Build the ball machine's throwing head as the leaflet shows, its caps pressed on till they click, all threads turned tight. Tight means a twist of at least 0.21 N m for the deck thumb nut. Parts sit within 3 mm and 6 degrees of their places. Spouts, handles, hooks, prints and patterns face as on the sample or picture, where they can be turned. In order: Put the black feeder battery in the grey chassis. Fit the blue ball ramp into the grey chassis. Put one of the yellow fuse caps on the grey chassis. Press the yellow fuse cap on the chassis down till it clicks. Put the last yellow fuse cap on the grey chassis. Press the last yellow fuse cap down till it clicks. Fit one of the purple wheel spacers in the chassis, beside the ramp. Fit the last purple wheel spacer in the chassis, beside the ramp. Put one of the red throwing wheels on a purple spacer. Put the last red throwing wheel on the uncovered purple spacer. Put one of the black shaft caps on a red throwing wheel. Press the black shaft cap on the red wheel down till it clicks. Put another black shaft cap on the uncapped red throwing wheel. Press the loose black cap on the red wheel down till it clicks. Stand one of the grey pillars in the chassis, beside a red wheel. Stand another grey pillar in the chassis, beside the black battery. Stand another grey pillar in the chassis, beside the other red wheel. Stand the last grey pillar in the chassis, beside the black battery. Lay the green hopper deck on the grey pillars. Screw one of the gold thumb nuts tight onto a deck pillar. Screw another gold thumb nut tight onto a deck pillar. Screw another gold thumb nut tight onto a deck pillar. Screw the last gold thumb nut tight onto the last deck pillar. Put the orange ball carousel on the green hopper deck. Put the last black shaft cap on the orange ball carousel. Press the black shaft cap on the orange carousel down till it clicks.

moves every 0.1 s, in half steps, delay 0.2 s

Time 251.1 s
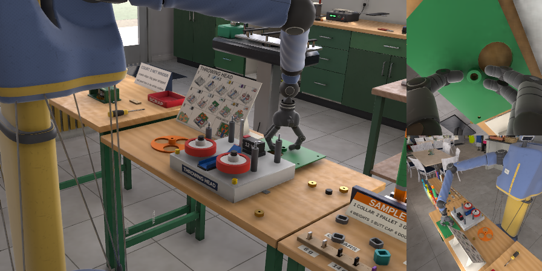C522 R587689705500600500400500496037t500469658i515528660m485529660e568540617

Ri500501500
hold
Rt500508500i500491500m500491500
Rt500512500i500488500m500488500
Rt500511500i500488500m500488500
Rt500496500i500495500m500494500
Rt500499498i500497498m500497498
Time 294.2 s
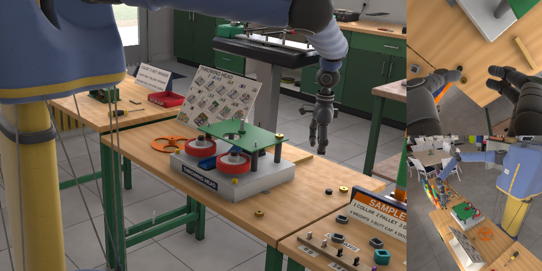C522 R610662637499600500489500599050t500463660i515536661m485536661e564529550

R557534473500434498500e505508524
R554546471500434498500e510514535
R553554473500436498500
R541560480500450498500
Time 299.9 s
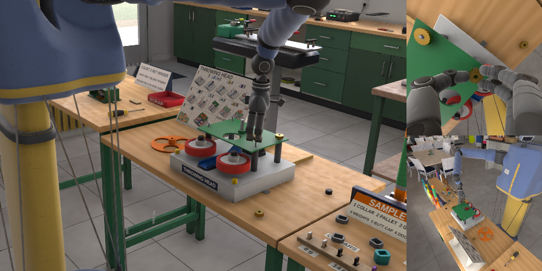C522 R549649634499600500472500404016t500480658i515519660m485518660e559515537

R496502504
R496506504
R496508502
R496506500
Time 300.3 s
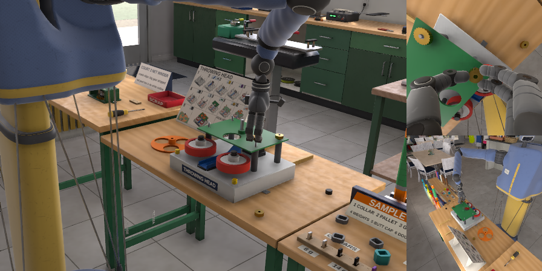C522 R549651634499600500472500404016t500480658i515519660m485518660e559516538

R498506500
R498506500
R498508502
R496508502
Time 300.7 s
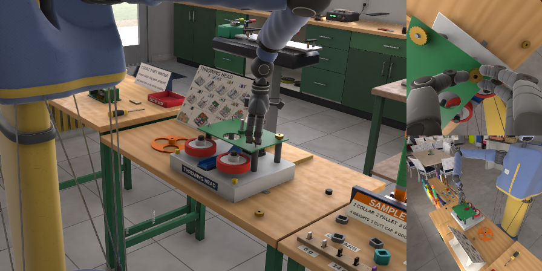C522 R549652634499600500472500404016t500480658i515519660m485518660e559517539

R496508500
R496508500
R498506500
R498502500
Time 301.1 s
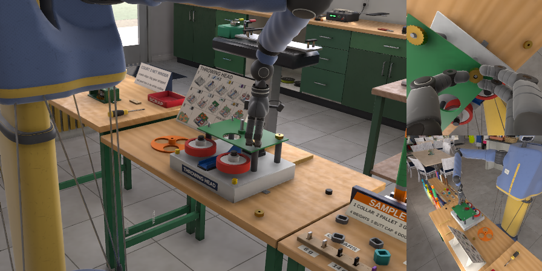C522 R549655634499600500472500404016t500480658i515519660m485518660e560518539

Rt500509496i500491496m500493497
Rt500511494i500489495m500492496
Rt500512494i500488495m500490496
R498500500500506498500
R498498500500534498500
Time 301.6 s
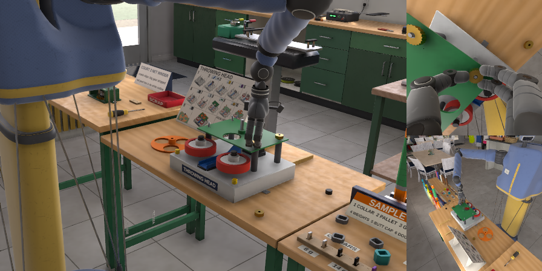C522 R549655634499600500472500404016t500480658i515519659m485518659e560518539

R498498500498568498500m500491496e502504496
R500498500498590500500
R500498502500598500500
R498498500500600500500e496510494
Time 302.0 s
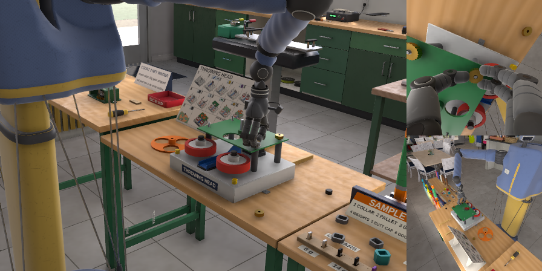C522 R549655634500600500429499429016t500480658i515519659m485517659e560519540

R498498500500600500500
R498498500500602500500e496508494
R498498500500602498500
R498498500500602498500
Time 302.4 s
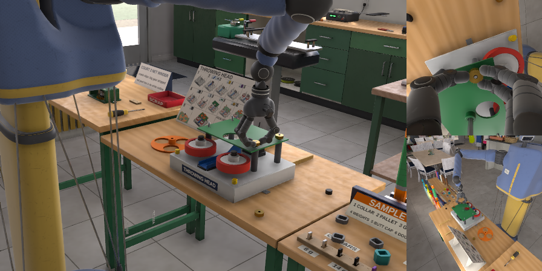C522 R550655634500600500400500495016t500480658i515519660m485517659e559521538

R498498500500602500500t500510495i500489495m500492497e496510492
R498498500500602500500
R498498500500602500500e496508494
R498498500500600500500
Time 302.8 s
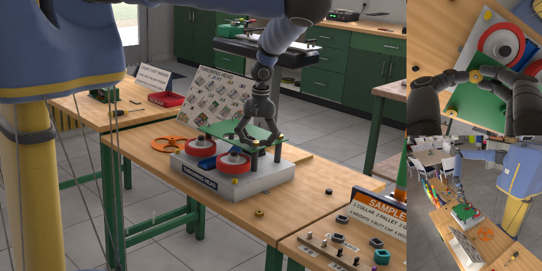C522 R550655634500600500422500563016t500480658i515519660m485517659e559522537

R498498500500602500500e495508490
R498498500500602500500
R498498500500600500500e495506490
R498498500500602500500
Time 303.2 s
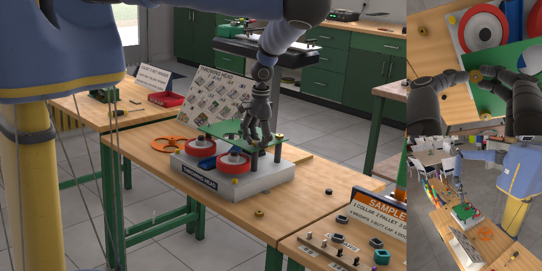C522 R549655633499600500475500597016t500480658i515519660m485517659e558524536

R498498500500602500500
R496498500500602500500e496508494
R498498502500602500500
R498498502500600500500e498502496
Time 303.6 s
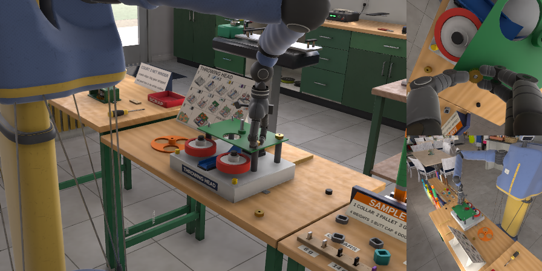C522 R549655633500600500554500584016t500480658i515518660m485517659e557525535

R496498502500600500500
R498498502500592500500
R498498500500562500500
R498498500500526500500
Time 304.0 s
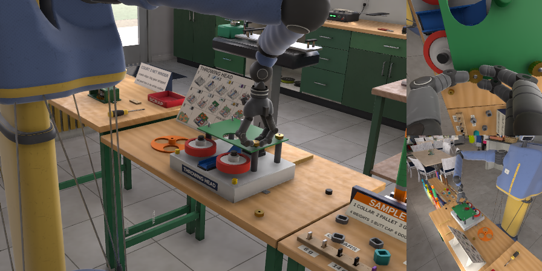C522 R548655633500600501593500537016t500479658i515518659m485517659e557527534

hold
hold
R498500502498496498500t500508496i500492497m500495498
R500502502498490498500t500503499i500497499m500498499
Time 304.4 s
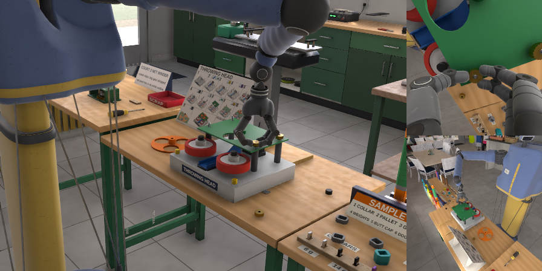C522 R548655633500600501596500526016t500479658i515518659m485517659e557527534

R500502502498472500500t500499500i500501500m500501500
R498502502500450500500t500498500i500502500m500502500e500496500
R500502500500426500500t500498500i500503500m500504500
R502500498500410500500t500497500i500504500m500505500
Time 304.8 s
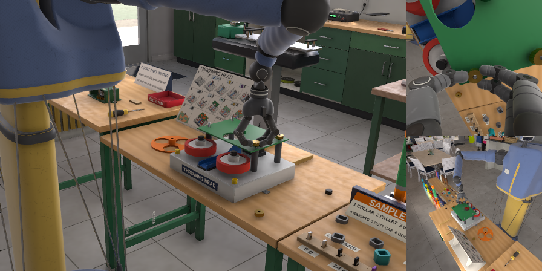C522 R549656634500600500590500544019t500477658i515519659m485518659e558527535

R502498498500402500500t500496500i500505500m500506500e498494494
R502496498500402500500
R504496502500402500500t500499501m500503501e500492498
R504496504500402500500
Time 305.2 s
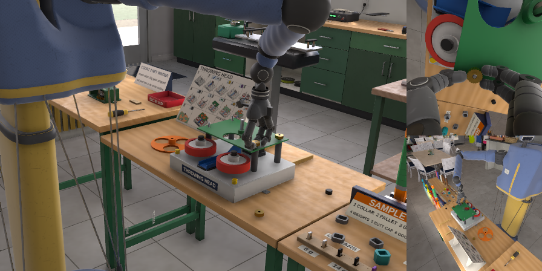C522 R550656633500600500543500591029t500473658i515524660m485524659e558525535

R502498506500402500500e502494506
R500498508500402498500t500501500
R501496510500400498500e505490510
R499496512500398500500e505492512
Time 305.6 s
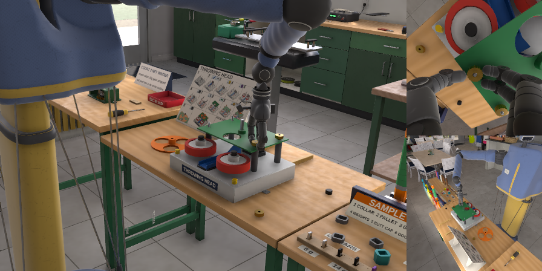C522 R551656634500600501465500594029t500473659i515525660m485525660e558524537

R495496512500398500500e505494512
R491498511500398500500e505496510
R487498511500396500500e505498512
R486496509500396500500e505492512
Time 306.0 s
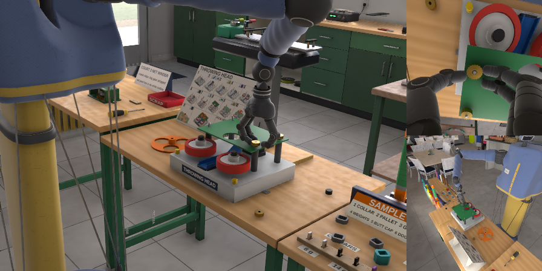C522 R550656636500600501415499553029t500474659i515525660m485525660e560522540

R482498505500398498500e502496508
R482496501500400498500e500496504
R480496497500398500500e500492498
R480496495500398500500
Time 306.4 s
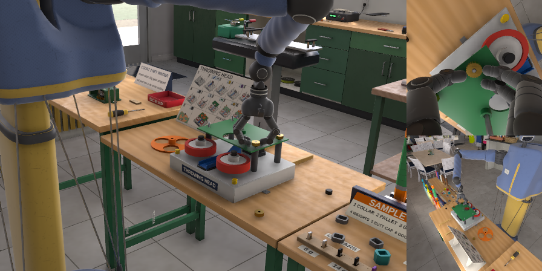C522 R548656638500600500402500482029t500474659i515525660m485525660e561521542

R481498491500398500500
R485496487500400500500e495494486
R487498485500402500500e495492484
R489498483500402500500e493494482
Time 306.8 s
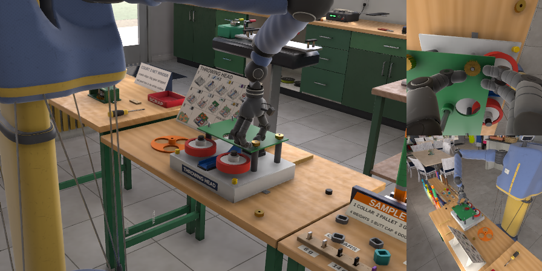C522 R545656636500600500439500421029t500474659i515525660m485525660e561519541

R493496480500402500500
R499498478500404500500
R505496480500406500500e491492477
R507498480500406500500e493488480
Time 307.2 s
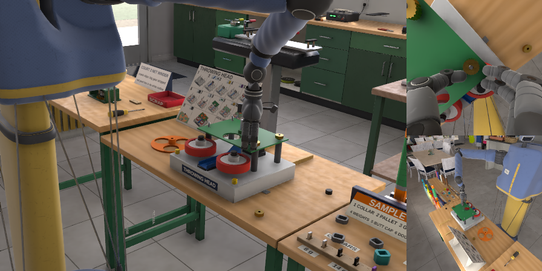C522 R544656632499600500505500400029t500474659i515525660m485525660e559518538

R511498483500406498500
R515498485500406498500
R521496489500406500500
R526496497500406500500e500490498
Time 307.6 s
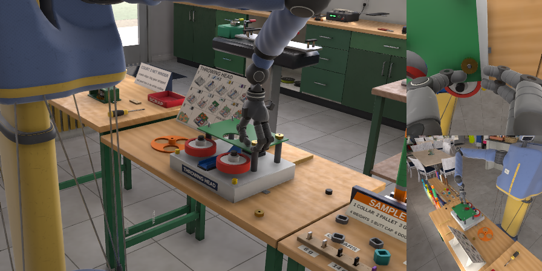C522 R546656628500600500567500426029t500474659i515525660m485525660e558516535

R524498503500418500500
R508496506500482500500
R490496505500550500500
R480496507500588498500
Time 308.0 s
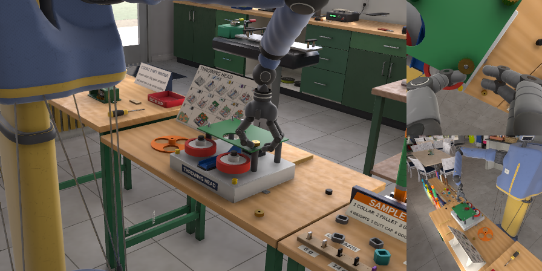C522 R550656627499600500591501459030t500473659i515525660m485525660e558515534

R481496511500596498500e502506508
R483498515500598500500t500501499
R489496519500598500500
R493498518498598500500t500502499
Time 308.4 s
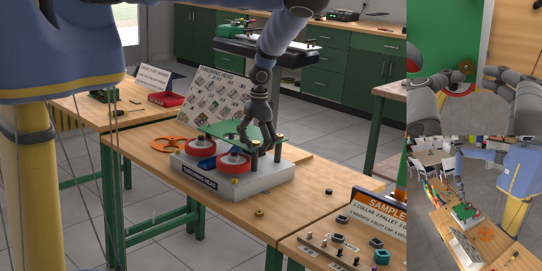C522 R547656629500600500554500416030t500472659i515525660m485525660e558516535

R497496518500600500500t500503499e505506510
R499498512500602500500e502506504
R501496510500602500500t500504499
R500498506500602500500e500508498
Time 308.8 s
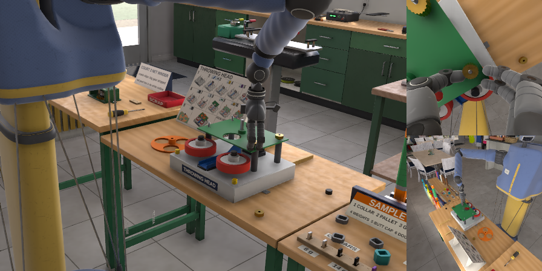C522 R546656632500600500487500401031t500472659i515525660m485525660e559518538

R502498504500604500500t500504498
R502496502500604500500
R502496498500606500500t500505498e495508486
R500498496500604500500
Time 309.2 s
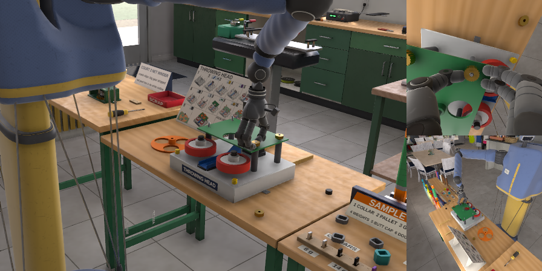C522 R547656634500600500419500441030t500472659i515525660m485525660e560520539

R496496494500602500500
R490496495500602500500t500505498e493510486
R488498497500600500500e495508486
R486498499500600500500e495510490
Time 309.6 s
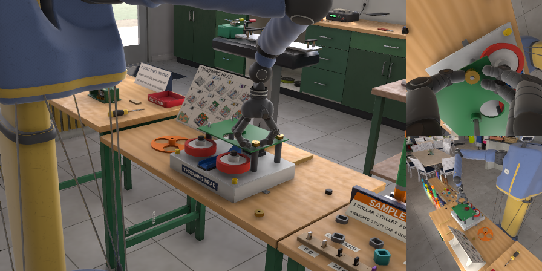C522 R548656633499600500400499501030t500472659i515525660m485525660e559521537

R484498501500600498500e498510492
R482496507500598498500t500506497e500508502
R483496511500598500500e502506502
R487496517500600500500e504506508
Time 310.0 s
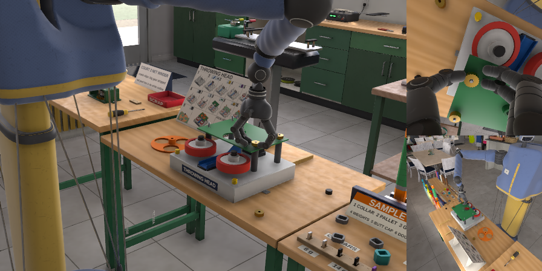C522 R546656633500600500424500565030t500472659i515525660m485525660e559523537

R491496521500600500500e505508514
R493496524500600500500
R499496526500600500500t500506497
R505496526500600498500
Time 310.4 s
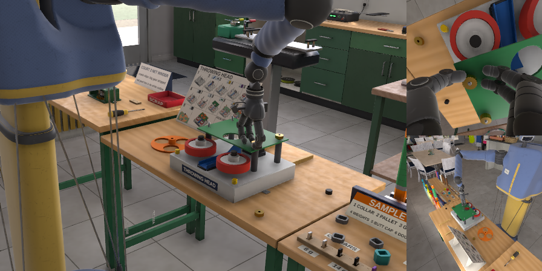C522 R545656636500600500485500599030t500473659i515525660m485525660e560524539

R513496523500600498500e505508516
R519496521500602500500e505502512
R525494519500602500500t500506498e503504510
R529494512500604500500e500504500
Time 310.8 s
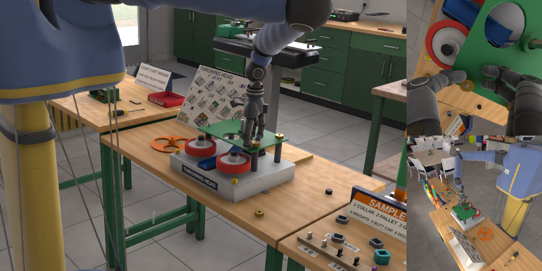C522 R547656640500600500553500585029t500473658i515525660m485525660e561526543

R530496506500602500500e498504496
R522496503500574500500
Rt500503499
Rt500501500
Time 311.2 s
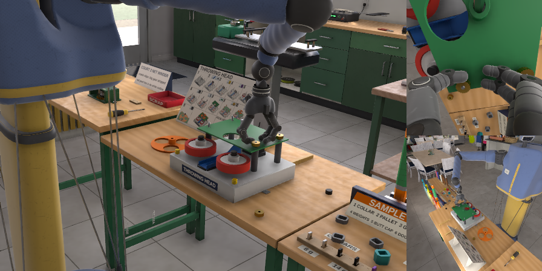C522 R552656642500600500594500534025t500477657i515525660m485525660e561527543

R496496500500500498500t500499500
Rt500498501
Rt500497501
R496498498500498500500t500497501
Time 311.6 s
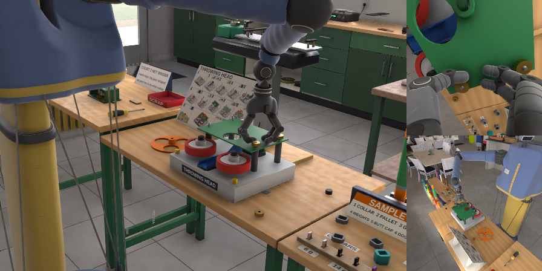C522 R553656642500600500595500531025t500478657i515525660m485525660e561527543

R482498499500464500500t500497501
R464496502500422502500t500497501
R458496496500398502500t500497501e500496494
R465496486500394500500t500497501e495494488
